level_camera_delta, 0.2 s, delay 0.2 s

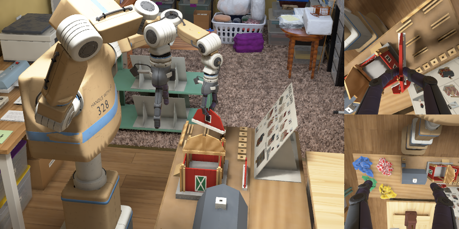R -38 646 1262, 0 100 0, 16 0 99, 126, tips 0 -74 146, 0 74 147. L 141 945 1827, -4 100 -4, 67 6 74, 0, tips 0 8 145, 0 -7 146. Base. Camera 1181, -1 46 89, 100 1 0

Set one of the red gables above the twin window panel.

R500500500500500500500 L494502467499465501501t500479487i500533479 B500500500
